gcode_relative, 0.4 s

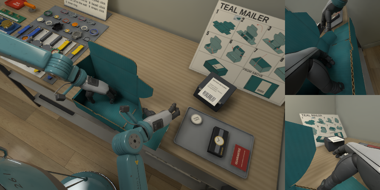R 513 -191 57, 68 30 -67, 53 -84 15, 96, tips 15 -11 123, 21 106 124, 4 106 125. L 452 33 17, -2 -3 -100, -54 84 -1, 58, tips 15 -9 124, 21 -82 126, 4 -80 124. Base. Camera 208 -257 652, 47 21 -86, 47 -88 4

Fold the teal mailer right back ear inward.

T1 G91 G1 X-23.2 Y44.7 Z1.4 A1.0 B2.2 C-15.9 S96.0
T2 G91 G1 X0.0 Y0.0 Z0.0 A0.0 B0.0 C0.0 S54.3
T2 M100 (thumb) 0.6 -3.1 0.9
T2 M100 (middle) 0.1 -2.1 1.1
